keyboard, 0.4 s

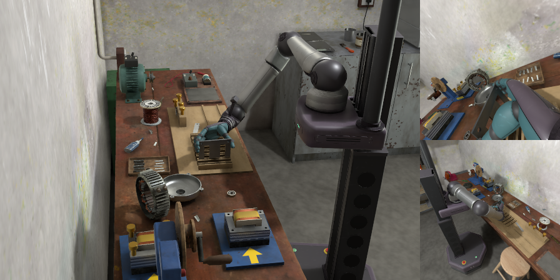R 35 888 1662, 14 26 -95, -98 -10 -17, 96, tips 15 -16 120, 20 117 118, 4 112 121, -13 111 119, -27 104 102. Base. Camera 994, 1 46 89, 100 -2 0

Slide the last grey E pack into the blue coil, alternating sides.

> a14 f9 w50 i14 j2
